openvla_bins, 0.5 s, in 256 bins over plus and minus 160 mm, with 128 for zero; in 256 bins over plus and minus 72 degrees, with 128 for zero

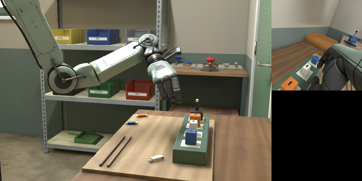R 143 45 1091, 33 94 1, -1 1 -100, 15, tips 22 32 128, 23 80 130, 8 52 90, -14 49 80. Base. Camera 1201, 1 -98 -20

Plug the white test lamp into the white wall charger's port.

89 154 52 127 94 164 34 128 128 128 128 128 128 128 128 128 128 128 128 128 128 128
